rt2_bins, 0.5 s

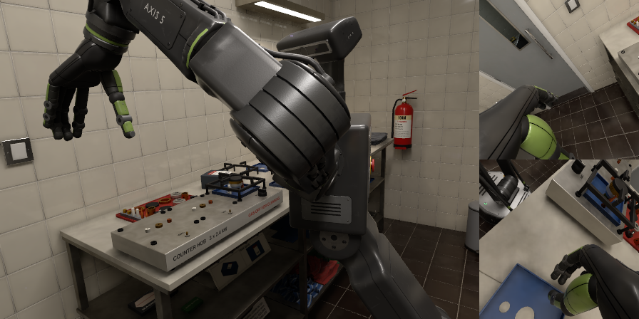R 349 -677 933, -7 -24 -97, 25 94 -25, 15, tips 15 32 124, 23 62 126, 6 62 125, -10 40 66, -21 39 60. L 326 427 1301, 0 0 -100, -100 0 0, 96, tips 15 12 123, 21 -106 124, 4 -106 125, -13 -107 122, -28 -104 102. Base. Camera -80 803 1350, 39 -89 -21, -92 -39 -6

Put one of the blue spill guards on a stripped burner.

0 128 128 116 128 128 128 214 128 128 128 128 128 128 128 128 128 128 128 128 128 128 128 128 128 128 128 128 128 0 128 128 128 128 128 128 128 128 128 128 128 128 128 128 128 128 128 128
